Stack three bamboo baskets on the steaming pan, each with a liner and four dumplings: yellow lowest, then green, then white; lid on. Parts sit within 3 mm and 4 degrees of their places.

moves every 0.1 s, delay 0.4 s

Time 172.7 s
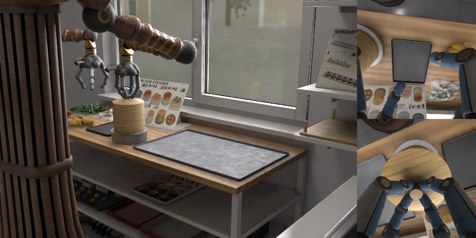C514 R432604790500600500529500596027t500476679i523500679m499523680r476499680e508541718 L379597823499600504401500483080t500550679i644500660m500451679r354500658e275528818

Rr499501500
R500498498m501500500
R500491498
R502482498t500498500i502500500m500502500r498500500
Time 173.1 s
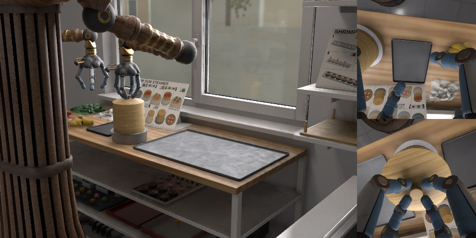C514 R432604790500600500529500596037t500472679i528500679m499528679r472499679e508541718 L379597823499600504401500483080t500550679i644500660m500451679r354500658e275528818

R508478494t500492500i507500500m500507500r492500500
R516478488t500487500i513500500m500513500r487500500
R527479481t500484500i517500500m500517500r483500500e519488479
R537481476t500486500i515500500m500515500r485500500e525484470
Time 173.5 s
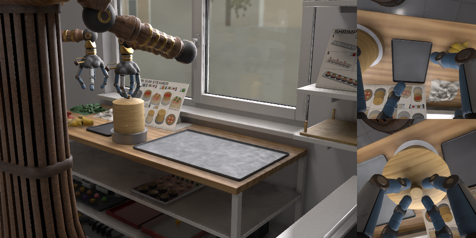C514 R433600790500600500529500596039t500471679i529500679m500529679r471500679e508540718 L379597823499600504401500483080t500550679i644500660m500451679r354500658e275528818

R542484473e530472465
R542487472e528474462
R542489473e523483460
R541491473e519492458
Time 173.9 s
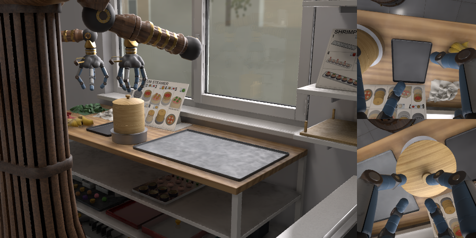C514 R444591783500600501529499596071t500454679i545500679m500545679r456500679e516534709 L379597823500600504401500483080t500550679i644500660m500451679r354500658e275527818

R542493473e516495457
R540494474e513496458
R532497478e509498466
R522499484e505498478
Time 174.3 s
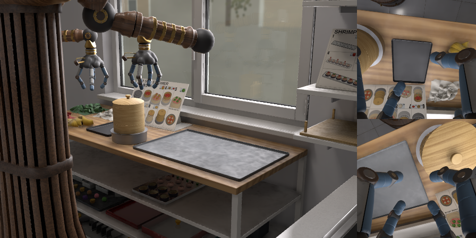C514 R462587771500600501529499596079t500450679i549500679m500549679r451500679e527526690 L379597823500600504401500483080t500550679i644500660m500451679r354500658e275528818

R511500492
R503499498
hold
hold
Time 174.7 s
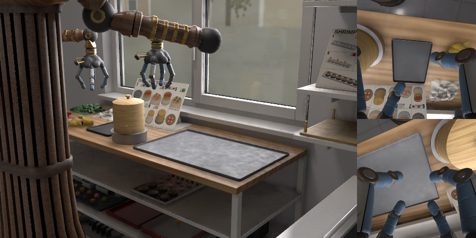C514 R475585763499600501529499596079t500450679i549500679m500549679r451500679e531525676 L379597823499600504401500483080t500550679i644500660m500451679r354500658e275527818

hold
hold
R500499498
R499499497
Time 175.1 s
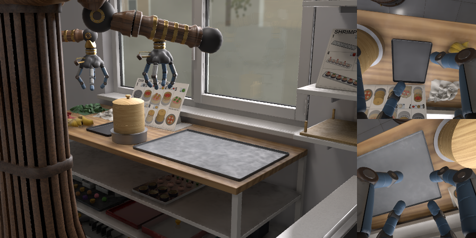C514 R477585762500600500529500596079t500450679i549500679m500549679r451500679e532525673 L379597823499600504401500483080t500550679i644500660m500451679r354500658e275527818

R499499498
hold
hold
hold
hold
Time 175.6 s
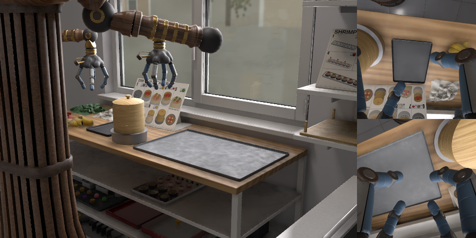C514 R477585761500600500529500596079t500450679i549500679m500549679r451500679e532525673 L379597823499600504401500483080t500550679i644500660m500451679r354500658e275527818

hold
hold
hold
hold
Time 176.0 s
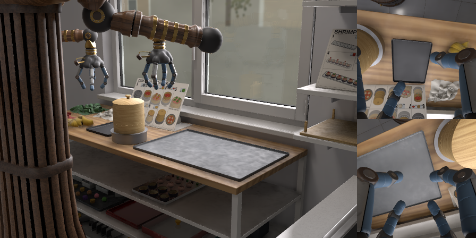C514 R477585762500600500529500596079t500450679i549500679m500549679r451500679e532525673 L379597823499600504401500483080t500550679i644500660m500451679r354500658e275527818

hold
hold
hold
hold
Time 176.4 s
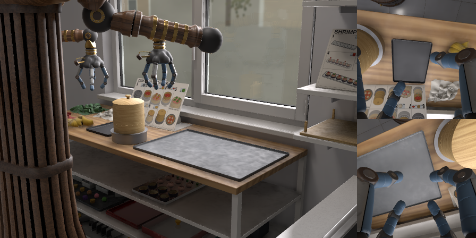C514 R477585762500600500529500596079t500450679i549500679m500549679r451500679e532525673 L379597823499600504401500483080t500550679i644500660m500451679r354500658e275527818

done
